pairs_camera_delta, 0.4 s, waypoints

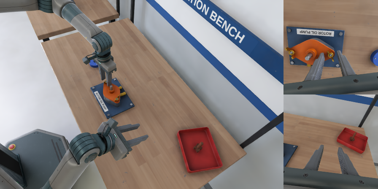R -5 148 779, 62 -3 78, 57 70 -43, 46. L -188 -73 1053, -8 57 82, -68 -63 37, 42. Camera 910, 8 -57 -82

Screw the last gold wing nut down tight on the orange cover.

R: position x=+0 y=+0 z=+0 | L: position x=-8 y=-42 z=-47 rotation rx=-5.3 ry=+13.6 rz=-10.0
